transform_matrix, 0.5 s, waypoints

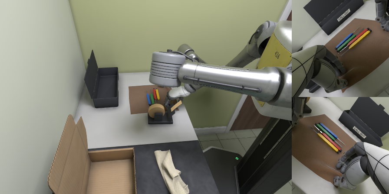R 530 -222 816, 0 -1 -100, 87 50 0, 19, tips 16 32 134, 25 70 135, 7 65 135, -11 66 132. L 454 -32 816, 0 0 -100, -97 -24 0, 17, tips 15 -32 135, 25 -66 136, 6 -65 135, -11 -66 131. Base. Camera 420 674 1464, 20 -74 -65, -96 -27 1
right matrix: -0.498 0.867 0.001 0.530 0.867 0.498 -0.007 -0.222 -0.007 -0.002 -1.000 0.816; gripper: 0.019; thumb: 0.016 0.032 0.134; index: 0.025 0.070 0.135; middle: 0.007 0.065 0.135; ring: -0.011 0.066 0.132
left matrix: 0.236 -0.972 -0.003 0.454 -0.972 -0.236 -0.004 -0.032 0.003 0.003 -1.000 0.816; gripper: 0.017; thumb: 0.015 -0.032 0.135; index: 0.025 -0.066 0.136; middle: 0.006 -0.065 0.135; ring: -0.011 -0.066 0.131
base: 0.000 0.000 0.000

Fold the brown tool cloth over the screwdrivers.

right matrix: -0.498 0.867 0.002 0.536 0.867 0.498 -0.006 -0.219 -0.006 -0.001 -1.000 0.813; gripper: 0.006; thumb: 0.017 0.038 0.134; index: 0.025 0.065 0.135; middle: 0.007 0.056 0.135; ring: -0.011 0.055 0.132
left matrix: 0.238 -0.971 0.000 0.461 -0.971 -0.238 -0.001 -0.030 0.001 0.000 -1.000 0.814; gripper: 0.000; thumb: 0.017 -0.044 0.134; index: 0.025 -0.055 0.135; middle: 0.006 -0.055 0.135; ring: -0.011 -0.056 0.131
